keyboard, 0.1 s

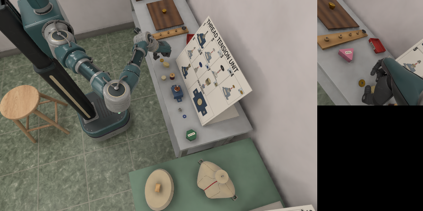R -21 851 731, 0 100 1, 84 -1 55, 18, tips 18 23 107, 17 69 108, 7 44 65, -10 43 58, -22 42 52. Base. Camera 1690, -4 89 45, 100 5 0

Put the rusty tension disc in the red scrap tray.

> d5 r13 s13 z6 middle 0 0 2 ring 0 0 1 little 0 -1 2
